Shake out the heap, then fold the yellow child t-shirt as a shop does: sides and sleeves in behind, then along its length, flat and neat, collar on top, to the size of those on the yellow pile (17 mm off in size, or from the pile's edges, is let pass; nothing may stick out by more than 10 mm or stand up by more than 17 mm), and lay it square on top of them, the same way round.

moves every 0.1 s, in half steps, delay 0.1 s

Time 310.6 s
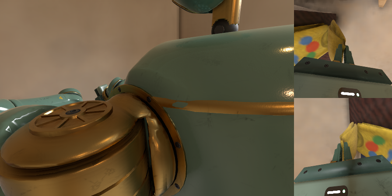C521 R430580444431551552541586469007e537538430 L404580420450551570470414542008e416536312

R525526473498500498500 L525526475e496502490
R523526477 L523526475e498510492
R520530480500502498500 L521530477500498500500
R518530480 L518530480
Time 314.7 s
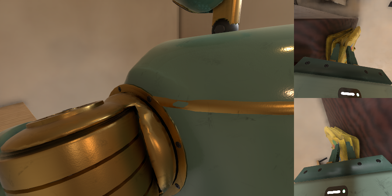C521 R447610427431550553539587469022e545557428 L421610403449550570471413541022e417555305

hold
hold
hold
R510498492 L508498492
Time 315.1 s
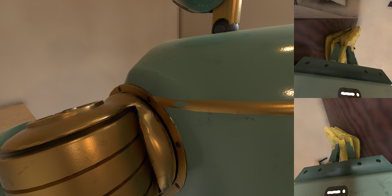C521 R447610427432550553539587469022e545557428 L421609403449550570471413541022e417555305

R518498482 L518498482
R521498477 L521498477
R519498478 L522500479
R518498482500500498500 L518498482498500498500
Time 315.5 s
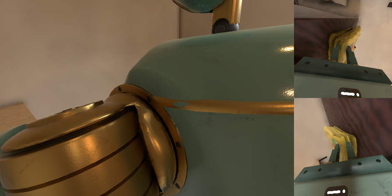C521 R450609424431550553539587469021e547558428 L425609399449550570471413541022e417556303

R518496484498500496500e502496504 L518496482e498494496
R518494484498500496500e502492504 L516494482496500498500e496494496
R516494482498500496500 L516496484496500498500e498498496
R510498488 L512498490
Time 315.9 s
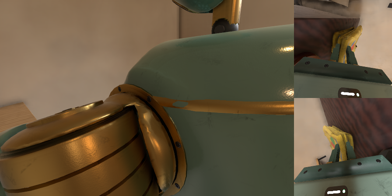C521 R454609420433552553541585468021e548558429 L428608396450552569470415543022e416556302

hold
hold
L500498500
R500496500498500498540 L500496500498500498540
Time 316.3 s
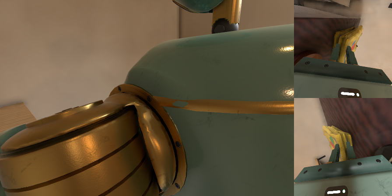C521 R454609419433553552542585468021e548558429 L429608395450553569469415543022e416556302

R496482504492502492540 L496482504492498492540
R492466510488504484540 L490466510484496488540
R488456512486504480537 L488456512480496486537
R488456512484502480500 L490456510480498484500
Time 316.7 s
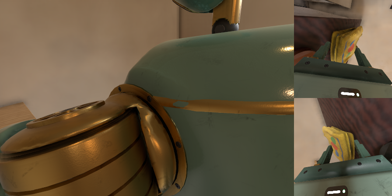C521 R453605420437559551546581463069e547554430 L428605396452559565465419547079e415552303

R488456510484502480500 L490456510480498484500
R488456512484502480500 L486456512480496484500
R481458524483504478500 L476458521480496484500
R473462537481504478500 L465462531480496482500
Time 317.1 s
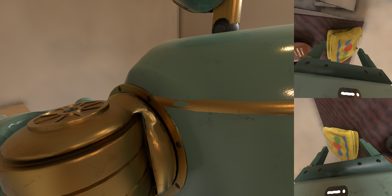C521 R450595423449574543557567452099e543545431 L425595399459574553454433558099e414542306

R467464543481504478500 L459464535478498483500
R467464545482502480500 L457464535478498483500
R467462543482502480500 L459462535480496482500
R471464539484504482500 L463464533482496484500
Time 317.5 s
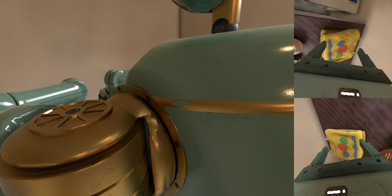C521 R444588432462586533565550443099e536537429 L416587406468586539446450567099e416534313

R481476524490502488500 L476476521488498490500
hold
hold
hold
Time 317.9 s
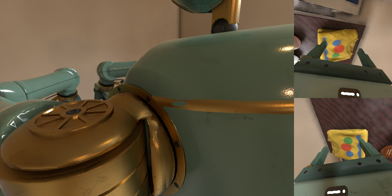C521 R440584437469591528568542439099e530533425 L412584410473591532442458570099e420531320

hold
R500498500
hold
L500500498
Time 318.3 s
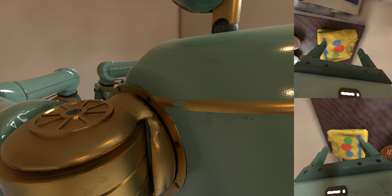C521 R440584437469591528568542439099e530533425 L412584410473591532442458569099e420531320

hold
hold
hold
R498502504508488498478 L498500502498512508478
R496504508514476494500 L494502504494524514500
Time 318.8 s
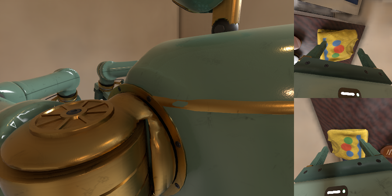C521 R440584437469591528568542440097e530533425 L412584410473591532442458570098e419531320

R496504510518472492500 L490504504492530518500
R496504510518472494500 L488504504492530520500
R494504508520470494500 L490506504494530520500e500498502
R496504508518470494500 L492504506494530518500
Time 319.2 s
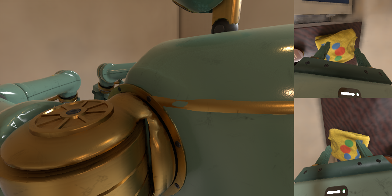C521 R439585439467588533581545461077e529534425 L409585411468588534465455582077e420532320

R496504508518470492500 L492502506494528518500
R496504510518470492500 L492504504492528518500
R494502510518470494500 L490504504492530518500
R494502510518472494500 L490504504494530518500
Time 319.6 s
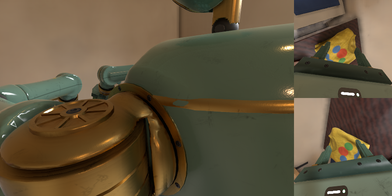C521 R438586441464586537589543486077e529535425 L408586412464586537489457590077e420532320

R494504508520472494500 L492502506494528518500
R494504508520470494500 L492502506494528520500
R496504508518470494500e502496504 L490502506494530520500
R496502510518472492500 L490504504492530518500
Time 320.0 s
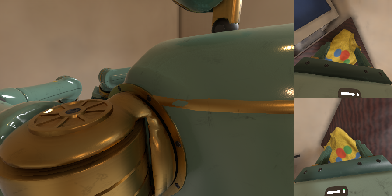C521 R436587443460582541592539511077e530536425 L406587413460582541514461591077e420533319

R494502508518472492500 L492504504492530518500
R494502508518470494500 L492504506494528518500
R494504508518470494500 L492504506494528518500
R494504508518470494500 L492502506494530518500
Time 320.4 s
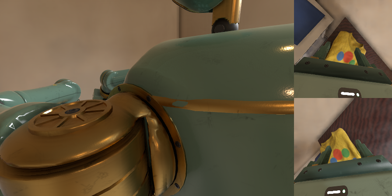C521 R435588445456579543589530535077e531536426 L403588415459579545538469587077e419534318

R494504506518470494500 L492502504494530518500
R494502508518470494500 L492504504494530518500
R494502508518472492500 L492504506492528518500
R496504508518472492500 L492504506492528518500
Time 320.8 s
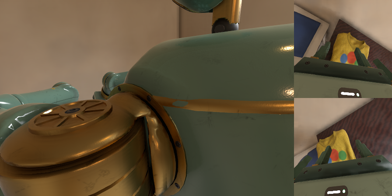C521 R434588447451576543580520557077e532537427 L402589416459576551559480578077e418535317

R494504508518470494500 L492502506494530520500
R494504508518470494500 L492504504494530520500
R494502506518470494500 L494502506494530518500
R496504506516474494500 L494502506494526516500
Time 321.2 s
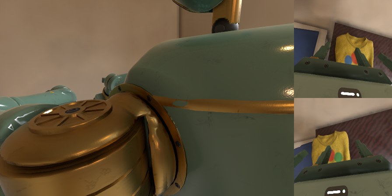C521 R432590449446573542567507574077e533537427 L400590417460573555577494564077e418536316

R498502504512484496500 L496500504496516510500
L498500500498506504500
R500498498500498500500
hold
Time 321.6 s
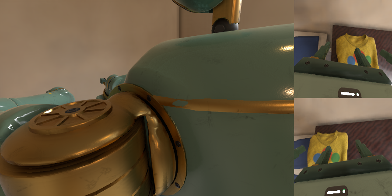C521 R432590449444572541559500581077e534538428 L399590418461572557583500556077e417536316

hold
R488508514502500504500 L488508512504500502500
R475518527504500506500 L477518527506500504500
R469526531506500508500 L469526533508500506500
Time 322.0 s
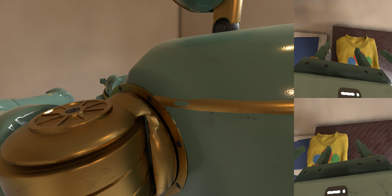C521 R430591451443571541559500581077e533538427 L397591420460571558583500556077e418537316

R469524533506500508500 L469524533508500506500
R471524533506500508500 L471522533510500506500
R471518531506500508500 L473520531508500506500
R480512518504500506500 L480512518506500504500
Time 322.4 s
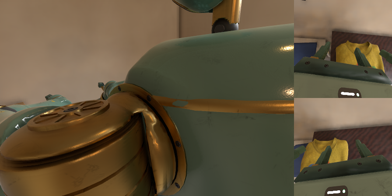C521 R423596458439566544559500581077e527543422 L391596427458566562583500556077e422542322

hold
hold
R502498498
L502500500
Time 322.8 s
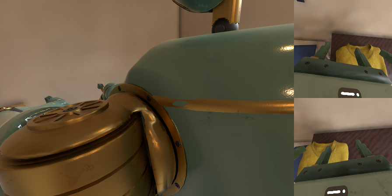C521 R422597460438565545559500581077e524545420 L389597428457564564583500556077e424544324

hold
L502500502
hold
hold
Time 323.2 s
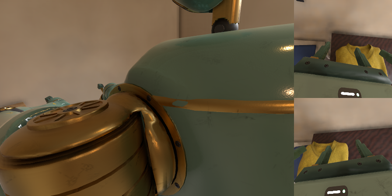C521 R422598460438564545559500581077e524545420 L389598429457564564583500556077e425544324

L500500500
hold
hold
R494514500500502500460 L502512500500498500460
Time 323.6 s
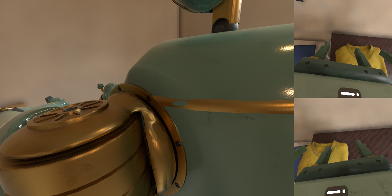C521 R422598460438564545559500581077e524545420 L389598429457564564583500556077e425544325

R486528500500504498460 L502528502498496500460
R480536500498506498460 L500536504498496498460
R480532500498504498481 L500534506498496498487
R490530500 L500530502
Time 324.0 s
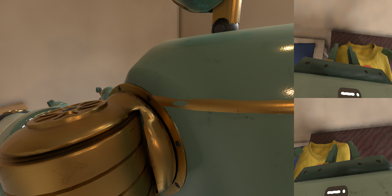C521 R419603460440566546561500579026e519548414 L389603430456565562581500558026e428547327

R498526500500502498500 L502526500498498500500
R500526500 L502524500498500500500
R500524498 L500524500498500498500
R502516498498500500500
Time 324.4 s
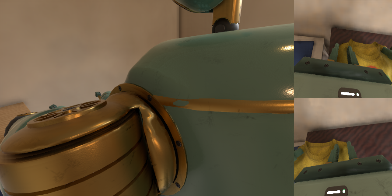C521 R418609460441567546562500579026e512552404 L389609430456566560581500559026e431550330

L500504500
R502506500500500498500
hold
hold
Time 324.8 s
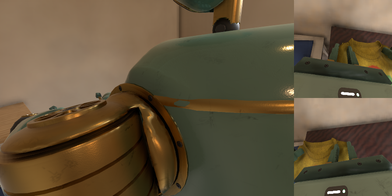C521 R418610460441566546561500579026e510553401 L389610430456567560581500559026e433551331

R502506500500500498497 L500500500498500500497
hold
R502504500498500498497 L500502498500500500497
L498502498500500500497
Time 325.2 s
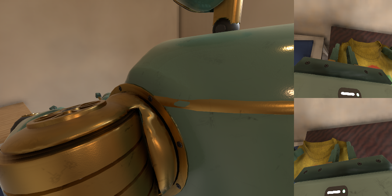C521 R417610460441566546561500579021e510553400 L389610430457567560581500559023e433551331

R502506500500500498497
Re502502504 L498500500498500500497
R504506500500502498497
R504506502 L498502498500500502497
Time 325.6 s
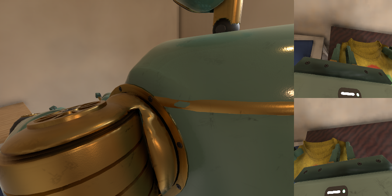C521 R417610460441566546561500579017e510553400 L389610430457567560581500558018e433551331

R504504502500500498497
L498502498500498500497
R504506502500500498497e500502496
Re498502494 L500502500498500500497
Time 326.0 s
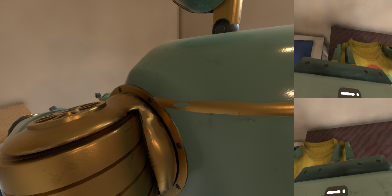C521 R417610460441566546561500579013e510552401 L389610430456566561581499559014e432551331

R504506500500500498497
L498502498498500500497
R504506500498500498497
L498500500500500500497
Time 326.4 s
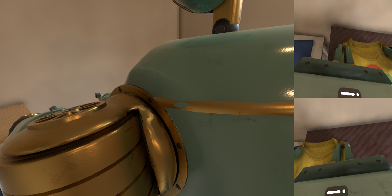C521 R417610460441566546561500579008e510553401 L389610430456567560581500559009e433551331

R504506500500502498497
hold
hold
hold
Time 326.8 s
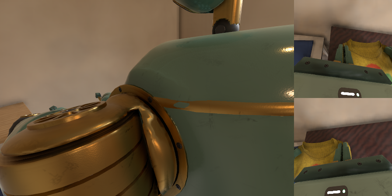C521 R418610460441566546562500579003e510552401 L389610430457567561581500559005e432551331

R498490500500498500500 L500492498500500502490
R502482496502500502500 L502480498502500502500
R506476494502500504500 L504474498504500502500e480480488
R510474494502500504500 L508470498504500504500
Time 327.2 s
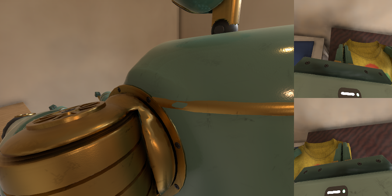C521 R417608460441566547562500579003e513551406 L389609430456566561581500559004e431550329

R510464490504500506500 L510464494506500506500
R512460486506500508500 L510462490508500506500
R514456486508500510500 L510458488510500506500
R514460488506500510500 L512458490510500506500
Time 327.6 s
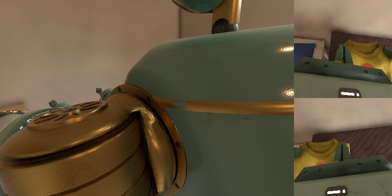C521 R419601458438561549562500579002e520546416 L391601428453561564581500559004e426546325

R508474494504500506500 L508472494
R502490498 L502490498502500502500
hold
hold
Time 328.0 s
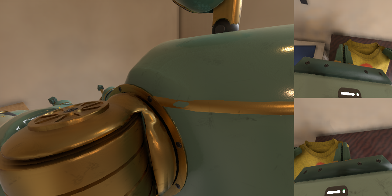C521 R421596456436557551562500579002e525543420 L392596427452557566581500559004e422545321

L502498498
hold
R504494496502500502500 L502492496504500502500
R512474490508500508500 L508474492510500506500
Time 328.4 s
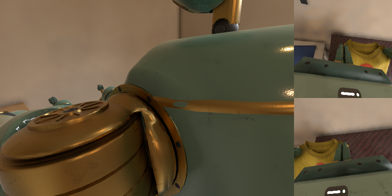C521 R421596456436557551562500579002e525543420 L392596427452557566581500559004e422545321

R518452484512500516500 L514456486516500512500
R520442480514500520500 L518444482518500514500
R522442479514500520500 L518442482520500514500
R520442480514500520500 L516442482520500514500
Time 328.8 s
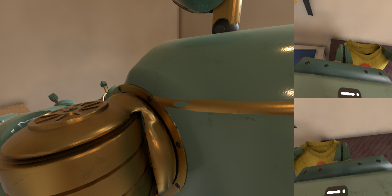C521 R424587453430546555562500579002e531542425 L395587424448546572581500559004e419545315

R520442480514500520500 L516442482520500516500
R518438480514500518500 L516438482518500514500
R518438482512500516500 L518438484516500512500
R516436484512500516500 L518436484514500512500
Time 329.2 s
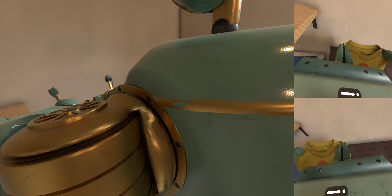C521 R428574449425531559562500579002e538543429 L398575421444530577581500559004e415546309

R516438484512500514500 L516438484514500512500e490488482
R516436482512500514500 L516436484516500510500
R518436482512500514500 L516436482516500510500
R518436482512500516500 L518436482514500512500
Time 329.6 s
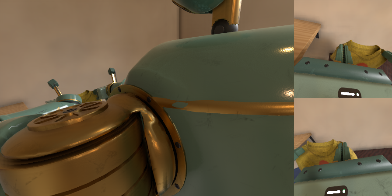C521 R432562445423518561562500579002e543541432 L402562417442518580581500559004e413544305

R516436484510500514500 L516436484514500512500
R512434488508500512500 L512434488512500510500
R508432492508500512500e508476506 L510434492512500508500
R508434494508500510500 L508434492510500506500
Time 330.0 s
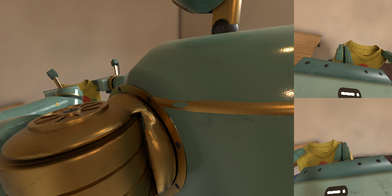C521 R434548442421506561561500579002e545540433 L405548414442506581581500559004e412542302

R508434494508500510500 L508432492510500508500
R508434492508500510500 L506432492510500508500
R508434492508500510500 L508434492510500508500
R506434490508500510500 L508432492510500508500e498474500
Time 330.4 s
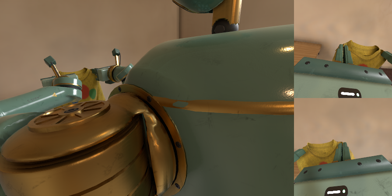C521 R436534441421497561562500579002e547535434 L406535413441497581581500559004e411539301

R506434492508500510500 L508434494510500506500e498474500
R506434494506500508500 L508436494510500506500e498476500
R506436494504500508500 L506438494508500506500
R506436494504500508500 L504436494506500506500
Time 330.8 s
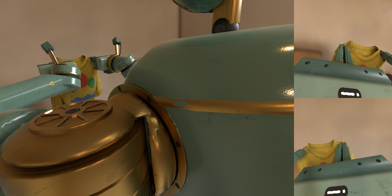C521 R437521440422490561561500579002e547531434 L408521411442489581581500559004e411533301

R506436494506500506500 L504436494506500504500
R506438494506500506500 L506436494506500504500
R506444496504500506500e500470498 L506444496506500504500
R504466498 L504466498
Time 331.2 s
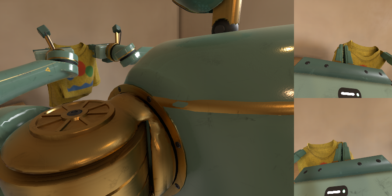C521 R438508438422484561561500579002e547526434 L409508410442484580581500559004e411528301

L502488498502500502500
hold
hold
hold
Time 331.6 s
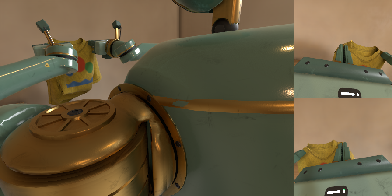C521 R438505438422483561561500579002e547523434 L409506410442482580581500559004e411527301

hold
L502498498
hold
hold
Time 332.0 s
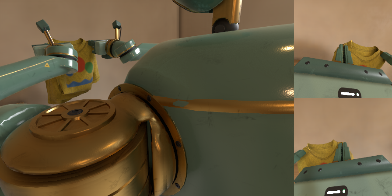C521 R438505438422483561561500579002e547523434 L409506410442482580581500559004e411527301

L500498498
hold
B500498500
B500493500
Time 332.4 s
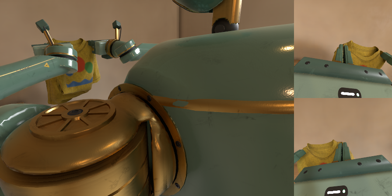C521 R438505438422483561561500579002e547523434 L409505410442482580581500559004e411527301

B500485500
B500476501
B501469501
B501462501
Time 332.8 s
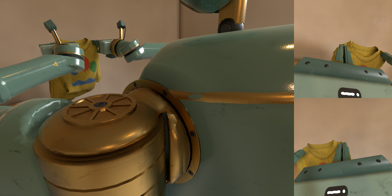C521 R443505443422483560561500579002e551523438 L414506415442482580581500559004e415527305

B500456501
B500451501
B501446501
B501442501
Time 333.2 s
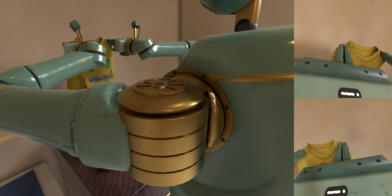C521 R457505456422483560561500579002e563523450 L427505427442482580581500559004e428527317

B501439501
B501438501
B501437502
L502498498 B500438501
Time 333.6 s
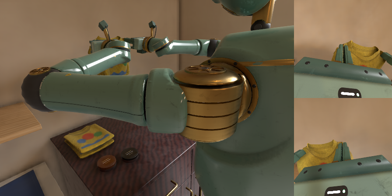C521 R474506474422483560561500579002e581523468 L445505445442482579581500559004e445527334

B500440501
B501443501
B501447501
B500452501
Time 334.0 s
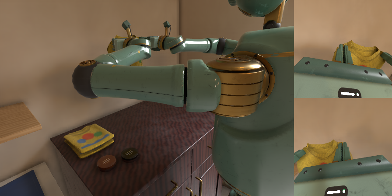C521 R492505491422483560561500580002e598523486 L463505462441482579580500560004e463527351

B500457501
B501463501
B501471501
B500479500
